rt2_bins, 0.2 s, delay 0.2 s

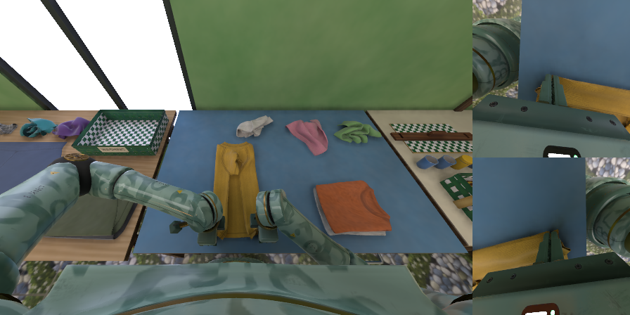R 251 -85 798, -2 1 -100, -100 -1 2, 3. L 245 78 797, -1 1 -100, 100 0 -1, 3. Base. Head 0 54. Camera 135 0 1370, 58 0 -81, 0 -100 0

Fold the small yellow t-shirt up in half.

0 136 128 145 128 128 128 243 137 128 147 128 127 128 245 128 128 128 128 128
